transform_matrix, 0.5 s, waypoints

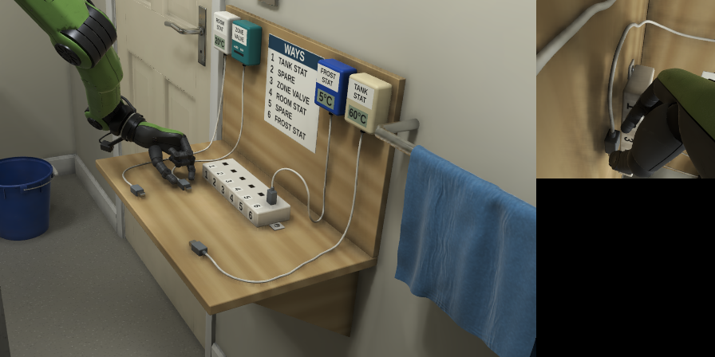R -8 -574 21, -86 12 -50, -14 -99 0, 13, tips 15 27 125, 15 67 126, 7 43 74, -10 40 66. Camera -1047 122 621, 67 -61 -43, -65 -76 6
matrix: 0.495 -0.141 -0.857 -0.008 -0.071 -0.990 0.122 -0.574 -0.866 0.000 -0.500 0.021; gripper: 0.013; thumb: 0.015 0.027 0.125; index: 0.015 0.067 0.126; middle: 0.007 0.043 0.074; ring: -0.010 0.040 0.066

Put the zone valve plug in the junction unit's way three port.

matrix: 0.516 -0.142 -0.845 -0.009 -0.073 -0.990 0.122 -0.574 -0.854 -0.001 -0.521 0.013; gripper: 0.012; thumb: 0.015 0.029 0.125; index: 0.015 0.064 0.126; middle: 0.007 0.043 0.073
